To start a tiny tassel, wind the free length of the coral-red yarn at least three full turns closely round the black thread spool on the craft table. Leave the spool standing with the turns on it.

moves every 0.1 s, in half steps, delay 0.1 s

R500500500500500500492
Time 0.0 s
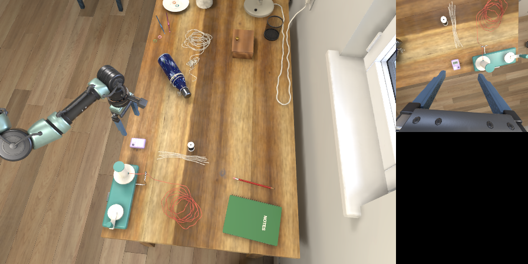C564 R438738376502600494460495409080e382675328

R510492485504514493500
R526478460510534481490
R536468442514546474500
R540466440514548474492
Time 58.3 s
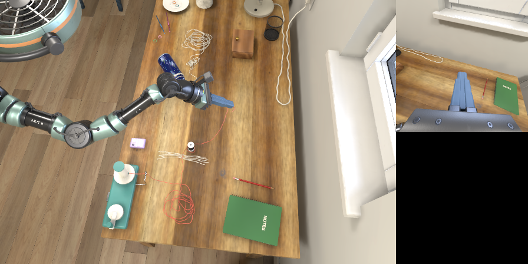C564 R528720384580559508510500401000e411702349

R497502455500502500500
R490506410500504500500
R472504396501506503500
R453500406
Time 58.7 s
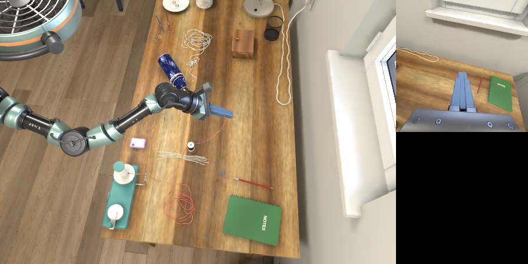C564 R525721369580560506508500400000e407705340

R434498421499504502500
R420498434499506502500
R408498452501504503500
R401500469501504503500
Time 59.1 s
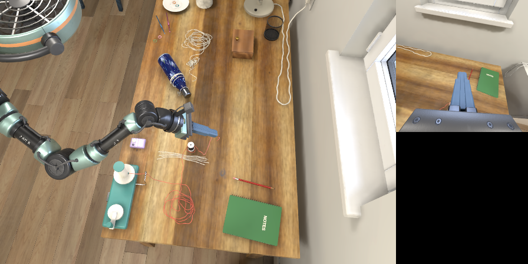C564 R508720354580560504505500400000e395713325

R396502487501504503500
R394506502500504504500
R396512519500506504500
R402514533
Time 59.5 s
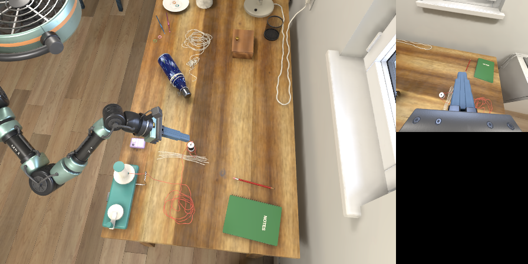C564 R485721353579562501501500400000e382722318

R411516554501504503500
R425518571500506504500
R443518588
R464518601501504503500
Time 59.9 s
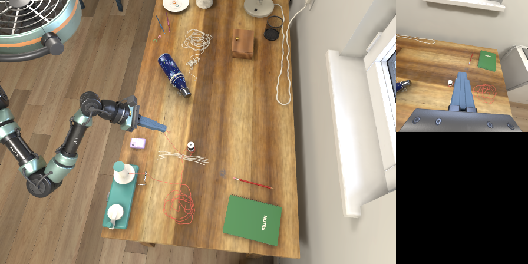C564 R469724368578563498498500400000e380727321

R488516603501504503500
R510516603499504502500
R533516598499504502500
R553514588501504503500
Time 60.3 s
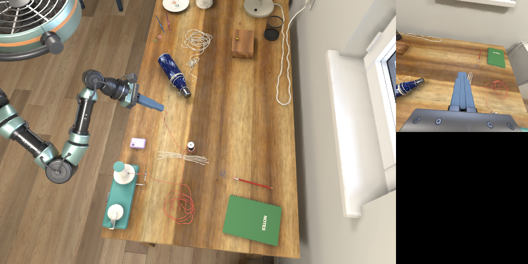C564 R469728388577564496495500400000e391726330

R573514571
R588514552
R597516530
R604516509
